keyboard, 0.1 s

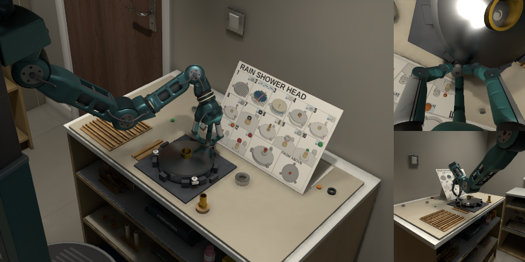R 71 1098 1381, 0 100 0, -73 0 68, 19, tips 0 -23 152, 13 8 151, -13 8 151. Base. Camera 1171, 2 61 79, 100 -3 0

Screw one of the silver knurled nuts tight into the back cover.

> thumb 0 -1 0 index 1 1 0 middle -1 1 1
